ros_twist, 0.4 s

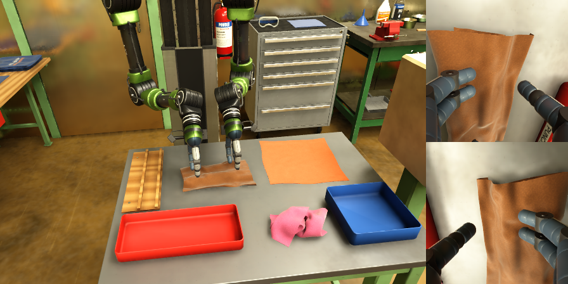R 508 59 909, 30 4 -95, -94 -18 -30, 50, tips 0 -34 145, 12 33 147, -12 33 146. L 473 191 911, 30 4 -95, 94 18 30, 49, tips 0 34 146, 12 -33 147, -12 -33 147. Base. Camera 1353 162 1560, -84 -4 -54, -3 100 -4

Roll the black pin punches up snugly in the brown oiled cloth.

right_twist: {linear: {x: 0.036, y: 0.003, z: 0.002}, angular: {x: 0.00, y: 0.00, z: 0.00}}
right_gripper: {position: 0.051}
right_thumb: {thumb_x: 0.000, thumb_y: 0.000, thumb_z: 0.000}
right_index: {index_x: 0.000, index_y: 0.000, index_z: 0.000}
right_middle: {middle_x: 0.000, middle_y: 0.000, middle_z: 0.000}
left_twist: {linear: {x: 0.042, y: 0.033, z: -0.001}, angular: {x: 0.01, y: -0.01, z: 0.00}}
left_gripper: {position: 0.050}
left_thumb: {thumb_x: 0.000, thumb_y: 0.000, thumb_z: 0.000}
left_index: {index_x: 0.000, index_y: 0.000, index_z: 0.000}
left_middle: {middle_x: 0.000, middle_y: 0.000, middle_z: 0.000}
cmd_vel: {linear: {x: 0.000, y: 0.000}, angular: {z: 0.000}}
